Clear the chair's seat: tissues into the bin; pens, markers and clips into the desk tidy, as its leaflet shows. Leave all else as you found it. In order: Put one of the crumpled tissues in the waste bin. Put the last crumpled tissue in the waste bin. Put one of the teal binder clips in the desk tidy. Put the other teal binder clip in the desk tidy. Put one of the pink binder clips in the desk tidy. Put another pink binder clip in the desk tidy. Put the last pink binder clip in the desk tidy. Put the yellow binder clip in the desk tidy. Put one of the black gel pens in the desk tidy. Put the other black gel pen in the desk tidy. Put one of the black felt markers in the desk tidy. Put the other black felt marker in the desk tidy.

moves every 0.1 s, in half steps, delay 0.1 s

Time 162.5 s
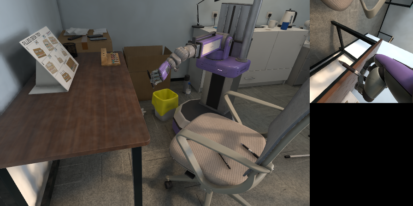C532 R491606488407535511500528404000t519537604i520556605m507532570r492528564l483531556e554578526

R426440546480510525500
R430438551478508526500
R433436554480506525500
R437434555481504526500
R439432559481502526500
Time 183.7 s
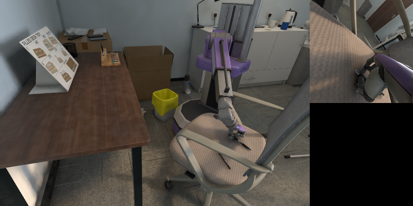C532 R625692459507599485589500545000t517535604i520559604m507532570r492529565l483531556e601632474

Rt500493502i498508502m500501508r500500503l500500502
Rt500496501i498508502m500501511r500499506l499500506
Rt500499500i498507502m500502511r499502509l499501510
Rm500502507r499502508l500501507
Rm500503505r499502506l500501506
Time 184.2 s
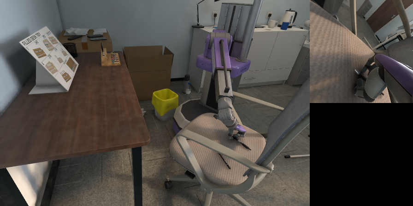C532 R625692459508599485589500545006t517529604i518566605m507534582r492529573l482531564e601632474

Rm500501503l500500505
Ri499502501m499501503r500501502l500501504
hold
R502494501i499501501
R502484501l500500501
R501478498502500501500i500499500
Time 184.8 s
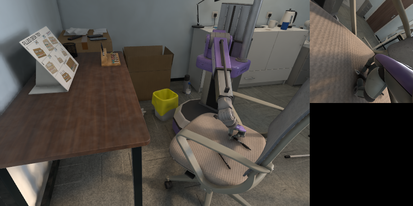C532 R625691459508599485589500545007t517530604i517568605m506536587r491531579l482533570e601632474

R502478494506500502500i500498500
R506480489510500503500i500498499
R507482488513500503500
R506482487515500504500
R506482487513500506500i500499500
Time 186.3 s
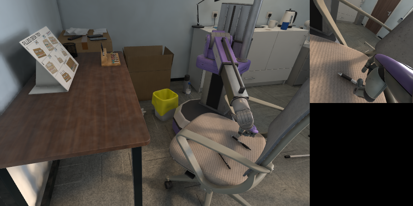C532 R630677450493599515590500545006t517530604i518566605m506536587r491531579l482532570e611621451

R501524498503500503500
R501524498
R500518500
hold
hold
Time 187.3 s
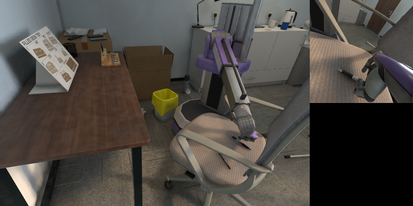C532 R631685450490598518588500547006t517530604i518566605m506536587r491531579l482532570e613629448

R502528501
R500522500
R499512502
hold
hold
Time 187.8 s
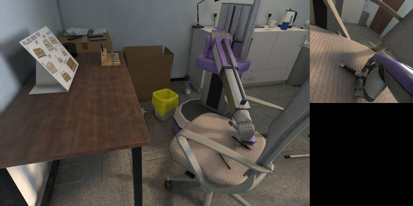C532 R631692450489598518586500550006t517530604i518566605m506536587r491531579l482532570e615635447

hold
hold
R500500500
hold
R499502502
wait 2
Rt500501500i500499500
Rt500505500i500496500
hold
R500500500i500496499
Ri501495499
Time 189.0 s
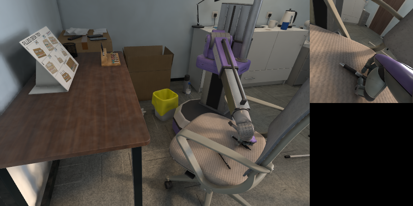C532 R631692450490598518586500550001t517533604i518563605m506536587r491531579l482532570e614635447

Rt500501500
Rt500502500i501496499
Ri499500500
R500500503t500501499i500498499m500500499r500500498
Rt500503498i500496498m501499496r500499496l501499497
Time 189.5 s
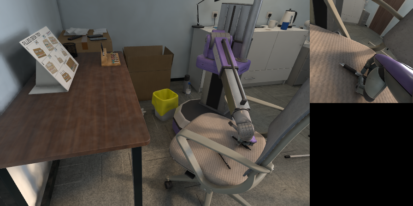C532 R631692450489598518587500550000t518535604i519558604m506536587r491531579l482532570e615635447

Ri501495498m501498496l502499496
Rt500504499i501495498m500498496r500499496
Rm500498496r500499496l502499496
Rm500498496r500499496l501499496
Rm500499496r500499496l501499496
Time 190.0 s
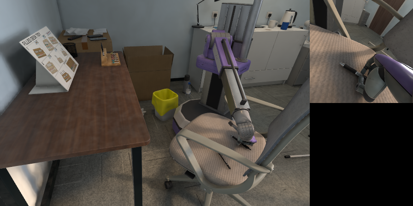C532 R631692450490598518586500550000t518537603i519557604m507534581r492530574l483531565e615635447

Ri501495497m500499496r500499496l501499496
Rm500499496r500499496l501500497
Rm500499496r500499496
Rm500499496r500499496l500501499
R499498502t500504498i501494497m500500497r500500496l500501499
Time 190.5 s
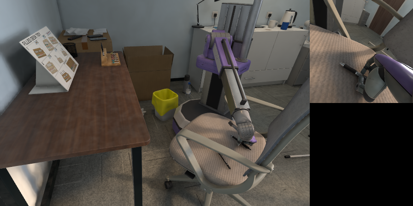C532 R631692450490598518587500550000t518537603i519557604m507532575r492529569l484530559e615635447

R499478502t500506497i501492496l500501499
R499450502498500499500t501506496m500501498r500500497
R499420504496500499500t501508496m500501498r500500497
R495398509494500501500
R492386519490502500500t500507496i501494497
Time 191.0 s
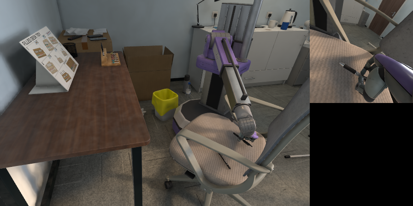C532 R631682450490598517586500550000t518537604i519556603m507532571r492528565l483531557e614626449

R489380530484504497500i501494496r500500498
R485380540481504498500t501508495i502493496
R483380546478502498500t501509494
R476386548477504497500
R463392545477508497500i500492495
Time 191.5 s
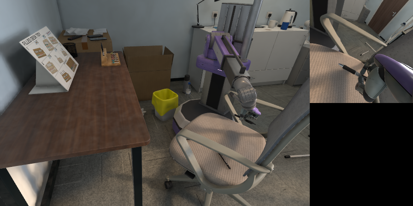C532 R628651458492600501588507548000t518537604i521556603m507532570r492528565l483531557e611596465

R433414525478514492500
R402438505477518487500
R384460490479520485500
R379474484480520486500
R376480487480522489500
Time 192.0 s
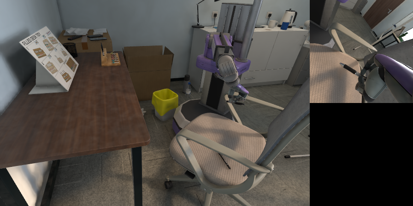C532 R608630462499598481594507533000t518537604i519556603m507532570r492528565l483531557e589578483

R375478491479522491500
R378476498478520492500
R377476505479520494500
R377476511481522495500
R378476516480522496500t501510494i501493496
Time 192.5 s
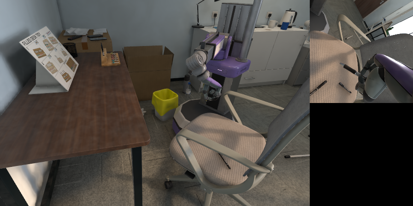C532 R575624459503593462599502514000t518537604i519556603m507532570r492528565l483531557e558576493

R381474522478520498500
R381474529478520498500
R385474533480520499500
R386474538480522502500
R388472542480522502500
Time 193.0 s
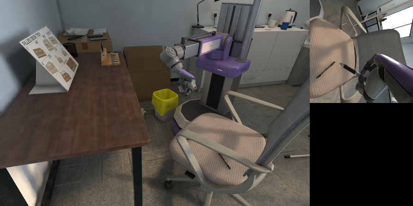C532 R542617465498584445600499494000t517537605i519556603m507532570r492528565l483531557e532574509

R390472549482520503500
R394472553482520503500
R396472557481520505500
R398472561482520506500
R403472565484522507500
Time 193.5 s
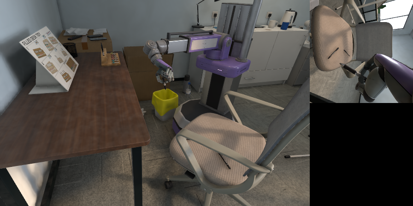C532 R511609478484572433597498476000t517537605i519556603m507532570r492528565l483531557e512572530

R406472570484522507500
R409472573484520507500
R411472577485520509500t502510493
R416472581485520509500
R420470585485520509500
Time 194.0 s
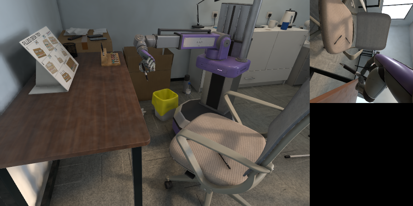C532 R485602497467560427591499458000t518537605i519556603m507532570r492528565l483531557e498570553

R423470587487520510500
R426472590488522508500
R430472592487522510500
R434470596488520511500
R437470599488520511500
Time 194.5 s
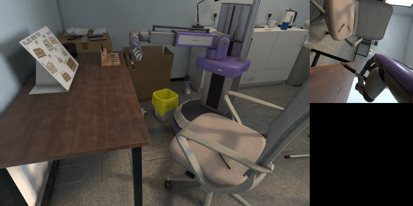C532 R463593521449547428581499441000t518537604i519556603m507532570r492528565l483531557e490568577

R442470600488520511500
R446470603490522512500
R449470606491522511500
R451472604491520511500t501510492i501494497
R446472601493520512500
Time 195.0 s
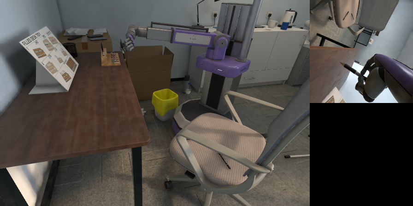C532 R446585549432534435569500427000t518537604i519556603m507532570r492528565l483531557e486566601

R439472600493518512500
R430476592492516509500
R417480582495514506500
R406482570498512506500
R398486561498510506500
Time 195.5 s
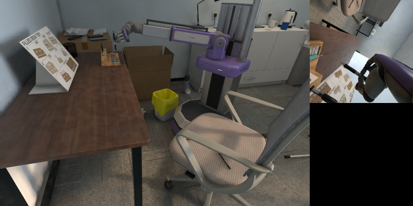C532 R428578576420524445557500418000t518538604i519556604m507532570r492528565l483531557e476565622

R401498551497508503500
R410514543499506502500
R447536524
R484548507
R501532498t501509493i501495498
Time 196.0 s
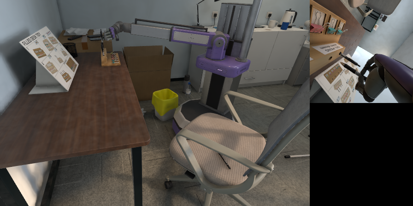C532 R404580589417521449552500415000t518538604i519556604m507532570r492528565l483531557e455567633

R503510500t501506496i501497499m500500499
Rt500505497m501500500
Rt500505496m500500502r499501499l500500502
Rm500500503
Rr500501500l501500503
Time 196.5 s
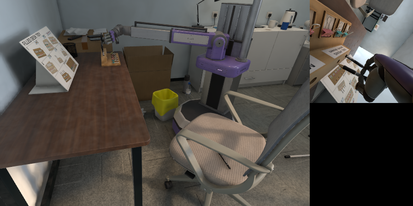C532 R404585589416521449552500415000t518538604i520556604m507532570r492529565l483531557e455572633

R503496497
hold
R504498498
hold
R501498498499500502500
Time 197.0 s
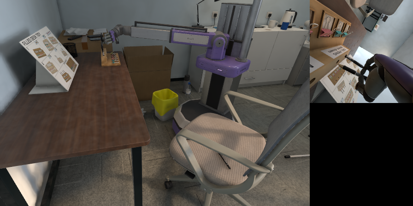C532 R404585589416521449552500415000t518538604i520556604m507532573r492529566l483531559e455571633

hold
R502502501501500496500
R502510501506500487500
R501516498507500485500
R501518498
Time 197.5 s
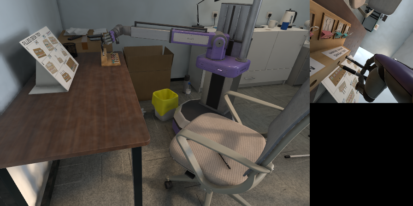C532 R404586589417525450552499414000t518538604i520556604m507532573r492529566l483531559e455571633

R503514500
hold
hold
hold
R501500498
R500500497
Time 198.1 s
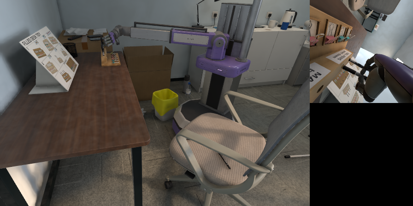C532 R404590589418529450552499414000t518538604i520556604m507532573r492529566l483531559e454573632

R501502496
hold
R503500500
R502502501
hold
